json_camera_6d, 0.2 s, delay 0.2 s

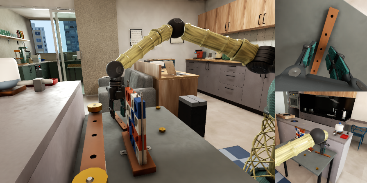R -104 116 814, 3 97 24, 91 -13 38, 42. Base. Camera 350, -3 -97 -24
{"arm": {"position": [-0.104, 0.116, 0.814], "rotation": [-0.404, -0.210, 0.891, 0.914, -0.128, 0.384], "gripper": 0.042}, "base": [0.000, 0.000, 0.000]}

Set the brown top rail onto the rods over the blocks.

{"arm": {"position": [-0.103, 0.130, 0.817], "rotation": [-0.406, -0.209, 0.890, 0.913, -0.130, 0.386], "gripper": 0.042}, "base": [0.000, 0.000, 0.000]}
